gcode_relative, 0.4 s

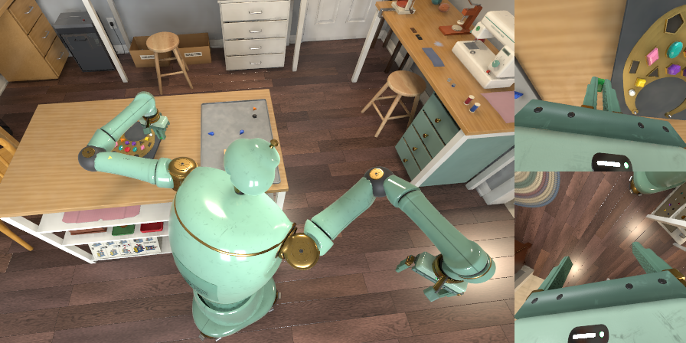R 258 -565 193, 0 0 -100, 0 100 0, 110. L 284 557 59, 2 -1 -100, -35 94 -2, 11. Base. Camera -139 -261 1009, 45 30 -84, 56 -83 0

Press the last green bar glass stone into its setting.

T2 G91 G1 X-45.3 Y32.1 Z-8.3 A0.2 B-0.3 C4.8 S0.0
